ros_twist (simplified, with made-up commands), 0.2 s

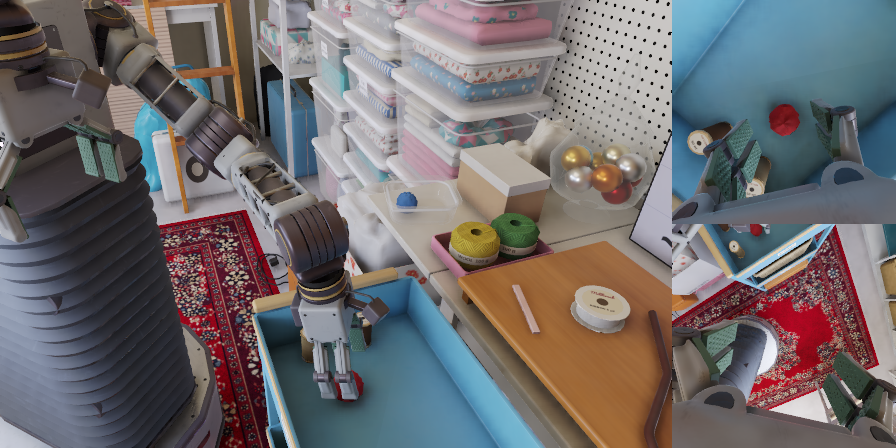R 466 -223 344, 0 0 -100, 0 -100 0, 112. L 712 -49 31, 18 5 -98, 26 -97 0, 76. Camera 912 -509 620, -35 75 -56, 91 42 0

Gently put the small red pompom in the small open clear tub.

right_twist: {linear: {x: 0.000, y: 0.000, z: 0.000}, angular: {x: 0.00, y: 0.00, z: 0.00}}
right_gripper: {position: 0.112}
left_twist: {linear: {x: 0.004, y: 0.005, z: -0.091}, angular: {x: 0.00, y: 0.00, z: 0.00}}
left_gripper: {position: 0.076}
